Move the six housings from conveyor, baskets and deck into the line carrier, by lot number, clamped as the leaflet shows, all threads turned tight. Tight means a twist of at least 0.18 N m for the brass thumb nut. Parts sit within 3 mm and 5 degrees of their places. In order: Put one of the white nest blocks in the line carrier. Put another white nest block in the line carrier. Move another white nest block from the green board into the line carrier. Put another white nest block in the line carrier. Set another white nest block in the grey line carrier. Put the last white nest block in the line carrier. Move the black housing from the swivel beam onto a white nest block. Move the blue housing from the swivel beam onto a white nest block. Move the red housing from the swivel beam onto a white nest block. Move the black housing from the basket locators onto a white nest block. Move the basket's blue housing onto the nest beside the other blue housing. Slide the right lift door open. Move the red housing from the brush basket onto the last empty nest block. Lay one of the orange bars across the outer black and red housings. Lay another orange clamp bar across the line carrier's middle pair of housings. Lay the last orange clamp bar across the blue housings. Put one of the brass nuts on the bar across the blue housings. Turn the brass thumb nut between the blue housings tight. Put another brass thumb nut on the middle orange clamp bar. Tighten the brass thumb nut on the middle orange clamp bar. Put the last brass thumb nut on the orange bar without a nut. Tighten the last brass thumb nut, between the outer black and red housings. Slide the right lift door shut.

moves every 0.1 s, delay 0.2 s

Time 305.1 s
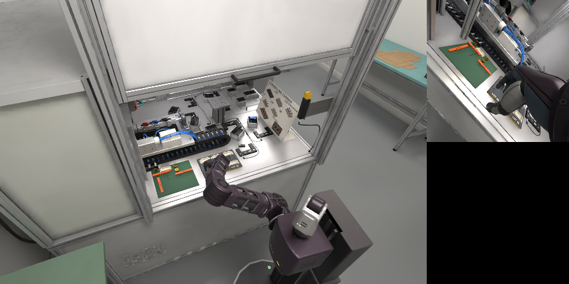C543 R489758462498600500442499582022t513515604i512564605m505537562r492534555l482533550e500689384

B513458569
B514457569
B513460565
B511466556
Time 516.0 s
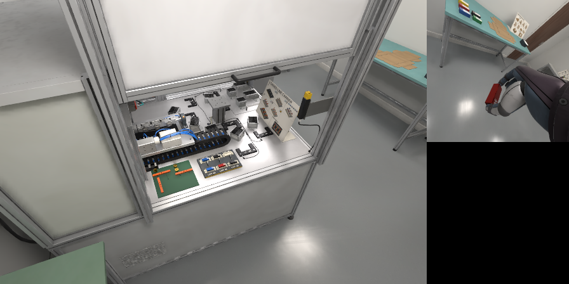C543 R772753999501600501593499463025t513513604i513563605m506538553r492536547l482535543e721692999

B511493501
B507495500
hold
hold
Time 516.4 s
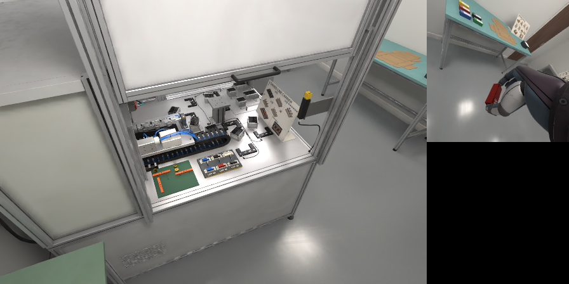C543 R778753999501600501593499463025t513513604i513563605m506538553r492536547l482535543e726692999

hold
hold
hold
hold
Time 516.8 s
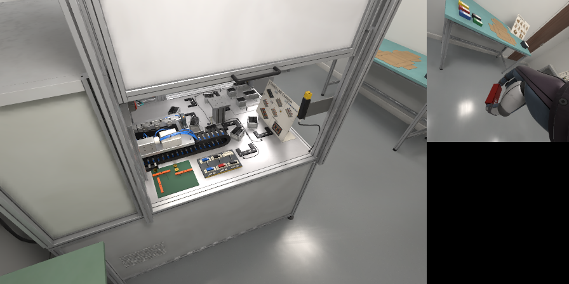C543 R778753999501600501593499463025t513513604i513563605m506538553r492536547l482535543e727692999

B500499499
B501496498
B503492496
B504489493
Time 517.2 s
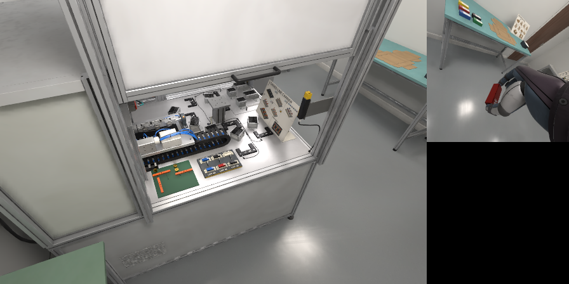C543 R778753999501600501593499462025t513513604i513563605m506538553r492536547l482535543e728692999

B504485491
B505482489
B507479487
B508475485
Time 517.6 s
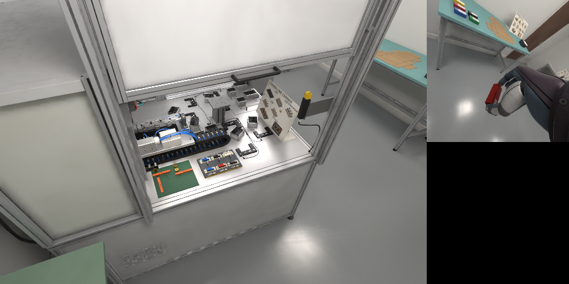C543 R784753995501600501592499460025t513513604i513563605m506538553r492536547l482535543e735692999

B508472483
B509469481
B510465480
B511461478
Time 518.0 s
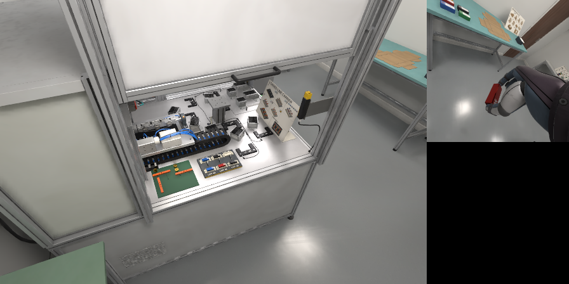C543 R792753984501600501590499456025t513513604i513563605m506538553r492536547l482535543e744692999

B512460476
B513457474
B513454472
B514451471
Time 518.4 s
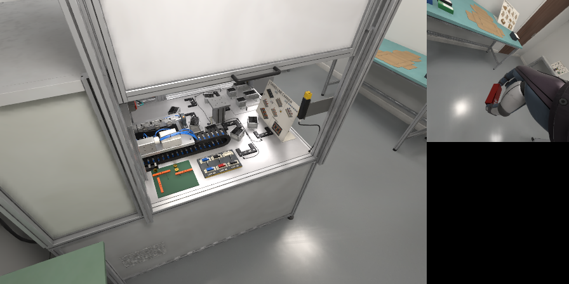C543 R804753966501600501587499450025t513513604i513563605m506538553r492536547l482535543e761692999

B514449470
B515446468
B515445467
B516442465
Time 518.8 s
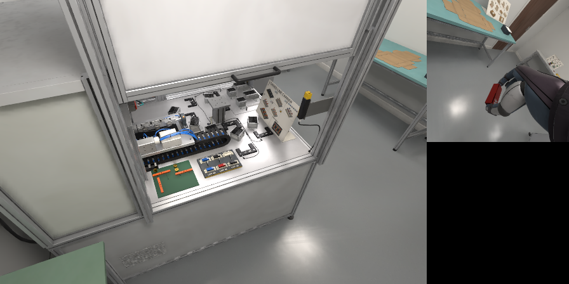C543 R820753937501600501581499441025t513513604i513563605m506538553r492536547l482535543e786692999

B517440464
B517438463
B517438464
B517437463
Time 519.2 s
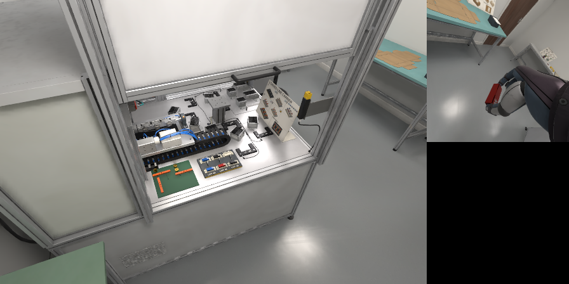C543 R831753910501600500575499434025t513513604i513563605m506538553r492536547l482535543e802692990

B518436462
B518434460
B518434460
B518433460
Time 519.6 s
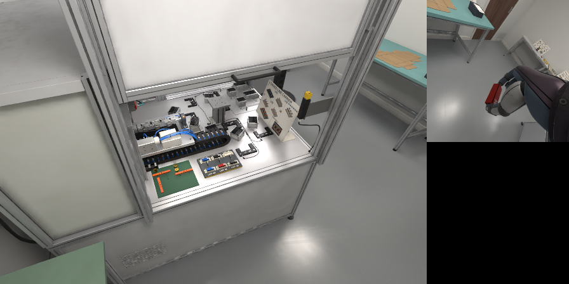C543 R843753870501600500566499424025t513513604i513563605m506538553r492536547l482535543e827692950

B519432460
B519433460
B518433461
B518432460
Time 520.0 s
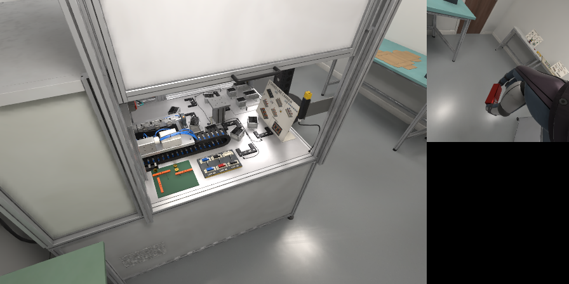C543 R848753836501600500557499418025t513513604i513563605m506538553r492536547l482535543e839692922

B518434461
B518435461
B518436461
Rt502515498 B518436462
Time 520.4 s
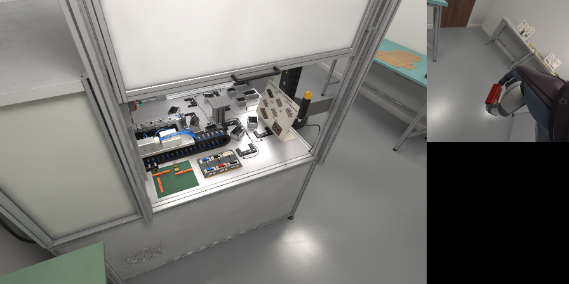C543 R850753797501600500547500412025t513513604i513563605m506538553r492536547l482535543e852692884

B517437463
B517437463
B517439463
B516442465
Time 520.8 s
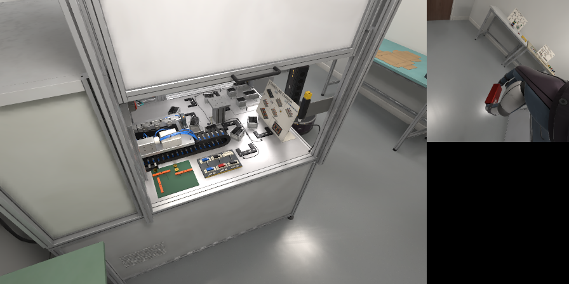C543 R847753757501600500535499406025t513513604i513563605m506538553r492536547l482535543e860692837

B515444467
B515445468
B515448469
B514450470
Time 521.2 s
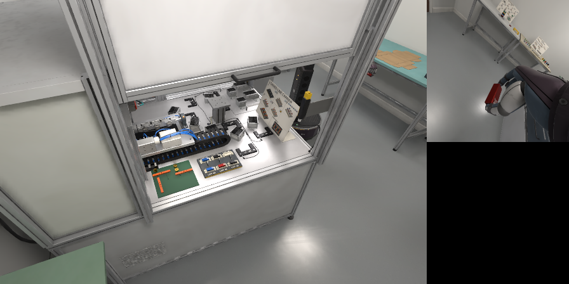C543 R840753725501600500525499403025t513513604i513563605m506538553r492536547l482535543e862692804

B514452471
B513455473
B512458475
B511462477
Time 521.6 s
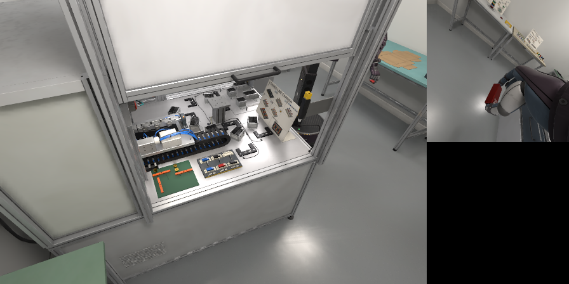C543 R832753698501600500516499401025t513513604i513563605m506538553r492536547l482535543e861692775

B510465479
B510467481
B509471483
B508473484
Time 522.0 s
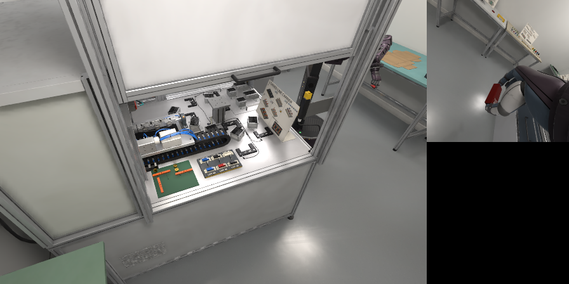C543 R825753679501600500510499400025t513513604i513563605m506538553r492536547l482535543e858692753

B506477486
B506480488
B505484490
B504488493
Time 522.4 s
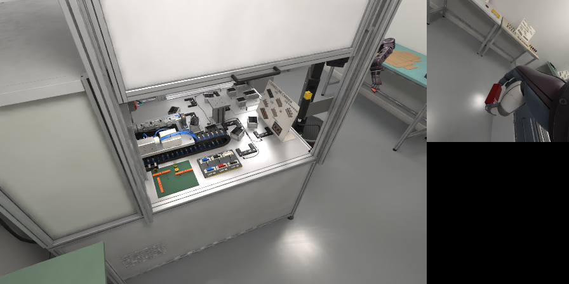C543 R820753667501600500506500400025t513513604i513563605m506538553r492536547l482535543e856692742

Rt500515498 B503491495
B502495497
hold
B502498498
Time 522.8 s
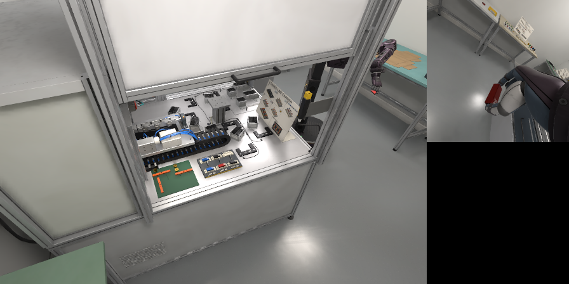C543 R817753661501600500503499400025t513513604i513563605m506538553r492536547l482535543e855692734

B505496496
B508494493
B512491491
B516489488
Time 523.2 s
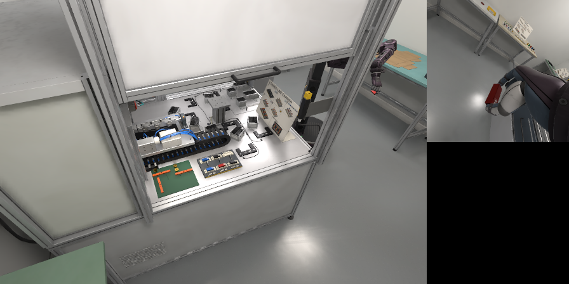C543 R816753660501600499503499400025t513513604i513563605m506538553r492536547l482535543e855692732

B519486486
B522484483
B525481480
B527479478
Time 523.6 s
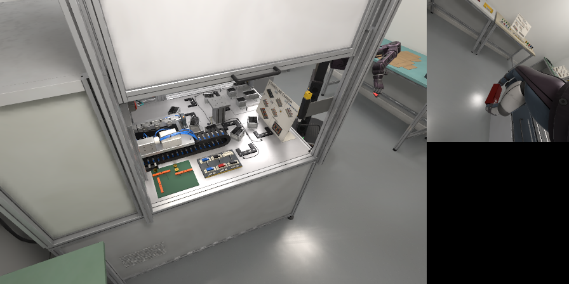C543 R816753650501600499498499400025t513513604i513563605m506538553r492536547l482535543e858692719

B531476476
B534475474
B536473472
B538470469
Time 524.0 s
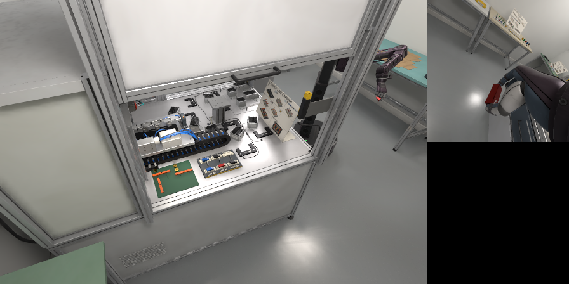C543 R815753636501600499492499400025t513513604i513563605m506538553r492536547l482535543e860692706

B542468467
B543467466
B545465464
B548463462
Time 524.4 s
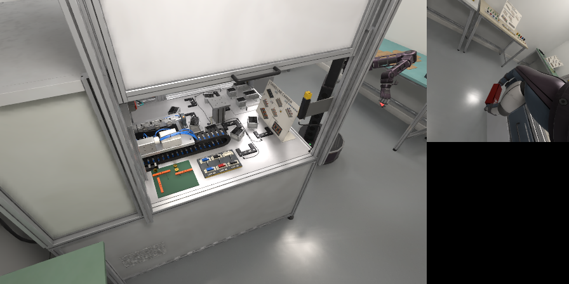C543 R811753616501600499482499402025t513513604i513563605m506538553r492536547l482535543e863692682

B550462461
B552459459
B553458458
B554457457
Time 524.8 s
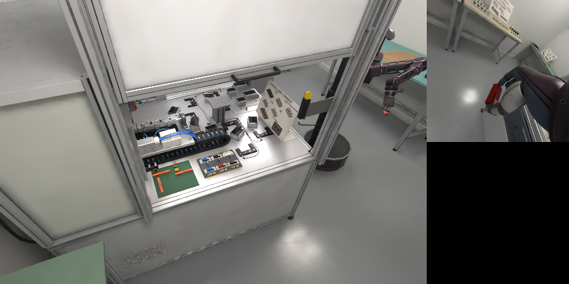C543 R804753592501600499471499404025t513513604i513563605m506538553r492536547l482535543e864692652

B556456455
B556456456
B558455455
B559454453
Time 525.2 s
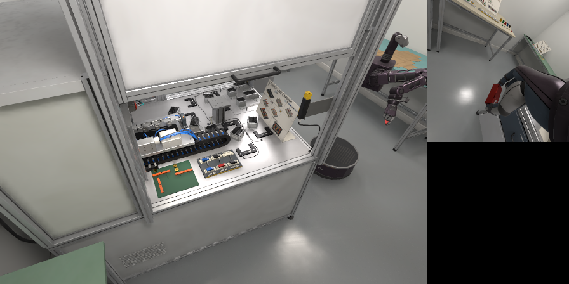C543 R791753562501600499457499410025t513513604i513563605m506538553r492536547l482535543e858692608

B558455453
B559453453
B559453454
B559453453
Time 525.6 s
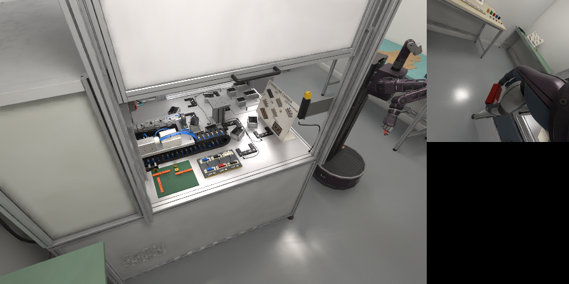C543 R774753536501600499444499417025t513513604i513563605m506538553r492536547l482535543e847692572

B558454453
B558455454
B557456455
B557455454
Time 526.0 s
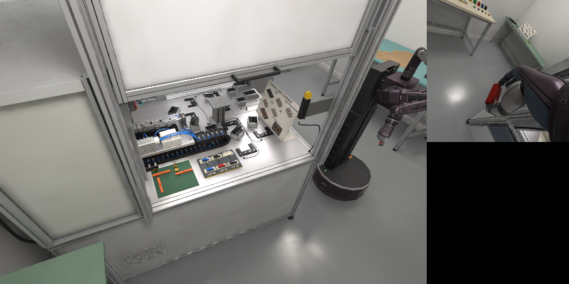C543 R754753512501600499433500426025t513513604i513563605m506538553r492536547l482535543e832692539

B555456456
B555457457
B554458457
B552459458
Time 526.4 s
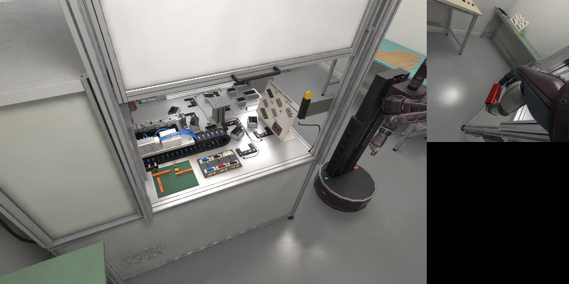C543 R735753496500600499425499434025t513513604i513563605m506538553r492536547l482535543e817692515

B550461461
B548463462
B546464463
B543467466
